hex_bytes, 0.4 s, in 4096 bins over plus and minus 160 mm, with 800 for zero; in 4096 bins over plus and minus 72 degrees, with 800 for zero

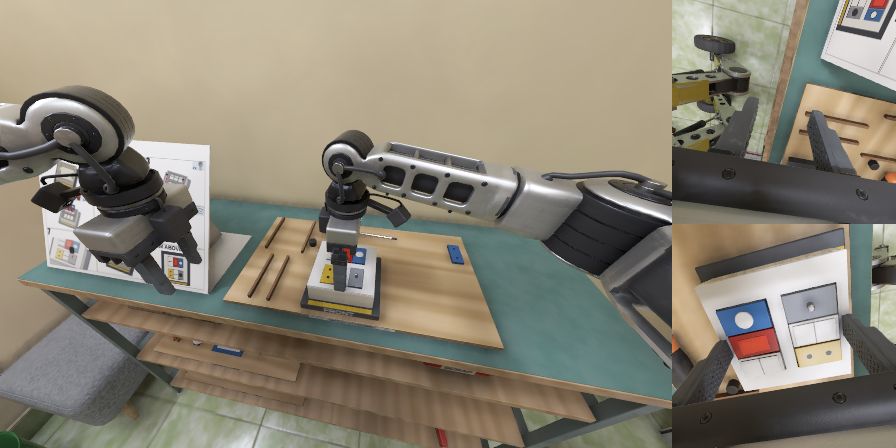R 18 325 304, 0 100 0, -18 0 -98, 107. L -237 264 226, 0 100 0, 18 0 98, 49. Base. Camera 1207, 0 61 79, 100 0 0

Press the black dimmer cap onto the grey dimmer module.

8AD8525EF80080080006F7B586780E800800800B63800800800
